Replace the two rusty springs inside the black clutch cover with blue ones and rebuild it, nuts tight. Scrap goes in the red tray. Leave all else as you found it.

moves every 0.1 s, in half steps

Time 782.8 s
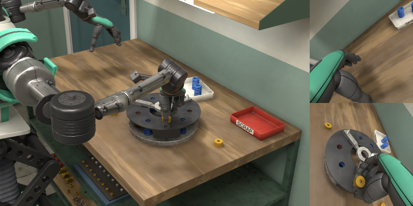C529 R509675547499600499515502599035t515521624i524572625m507572625r490540565l479539560e454626460 L453663659500600500416500446096t515512623i521394624m504394625r487393622l472396602e359636685

R500498503500608497500
R500496503500604497500
R498498501500604497500
R500498500499608498500
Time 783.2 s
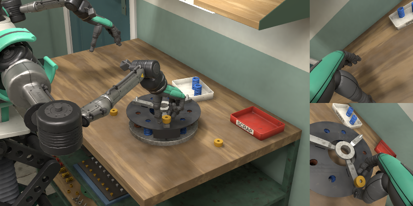C529 R509674547499600500577501563035t515521624i524572625m507572625r490541566l479539560e449629457 L453663659500600500416500446096t515512623i521394624m504394625r487393622l472396602e359636685

R501498502497612497500
R501500502497618497500
R502500499497624497500
R502500499496628498500e595442597
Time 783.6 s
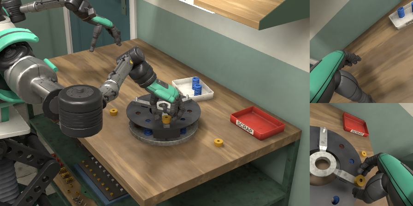C529 R509674547500600501599500488035t515521624i524572625m507572625r490541566l479539560e462622466 L453663659500600500416500446096t515512623i521394624m504394625r487393622l472396602e359636685

R502500499496630498500
R500500500496630498500e575456613
R497502500496626501500
R497500500496590501500
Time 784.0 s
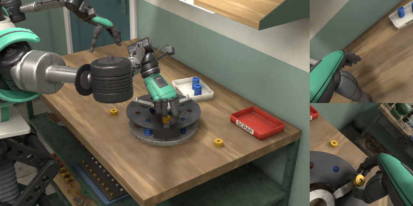C529 R510675547501600501554500416035t515521624i524572625m507572625r490541566l479539560e476614486 L453663659500600500416500446096t515512623i521394624m504394625r487393622l472396602e359636685

hold
R499500498498510501500
hold
hold
